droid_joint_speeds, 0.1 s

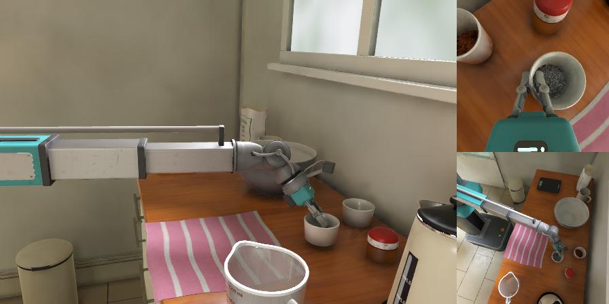R joints 10 183 183 -27 -55 -145, 981 -240 42, 50 -47 -73, -61 -78 8, 7. Torso joints 595. Camera 522 -933 446, 29 92 -28, 96 -29 2

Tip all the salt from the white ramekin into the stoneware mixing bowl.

[-0.01, -0.005, -0.005, -0.05, 0.04, 0.03, 1.00, 0.103]
